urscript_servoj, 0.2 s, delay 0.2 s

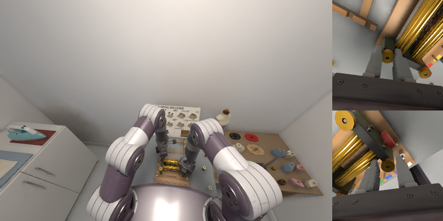R joints -24 17 64 98 -63 0 -65, 290 -88 109, 1 1 -100, -48 -88 -1, 34. L joints -21 45 24 102 0 8 129, 385 68 108, 0 0 -100, -95 -30 0, 25. Torso joints 838. Base. Camera 25 8 919, 72 7 -69, 10 -100 0
servoj([-0.4122, 0.3002, 1.1181, 1.7135, -1.0910, -0.0031, -1.1366]) # right
rq_move(161) # right
servoj([-0.3579, 0.7936, 0.4232, 1.7872, -0.0080, 0.1394, 2.2454]) # left
rq_move(188) # left
set_torso([0.838])
set_base([0.000, 0.000, 0.0000])

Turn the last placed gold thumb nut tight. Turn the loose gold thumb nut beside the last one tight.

servoj([-0.4068, 0.3228, 1.0878, 1.7312, -0.6065, -0.0106, -0.6522]) # right
rq_move(219) # right
servoj([-0.3549, 0.8023, 0.4147, 1.7887, 0.0264, 0.1391, 1.2326]) # left
rq_move(204) # left
